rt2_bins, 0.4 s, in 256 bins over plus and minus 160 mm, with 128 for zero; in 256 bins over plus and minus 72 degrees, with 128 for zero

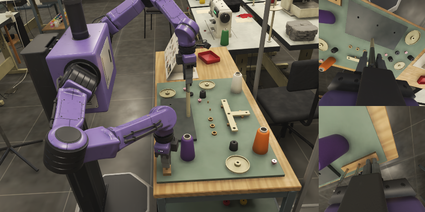R 333 -309 859, 0 0 -100, -28 -96 0, 7. L 452 2 1028, 0 0 -100, -14 99 0, 28. Base. Camera 343 -995 1589, -2 82 -57, 100 -3 -8

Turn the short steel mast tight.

0 128 128 128 128 128 128 255 128 128 128 128 128 214 179 128 128 128
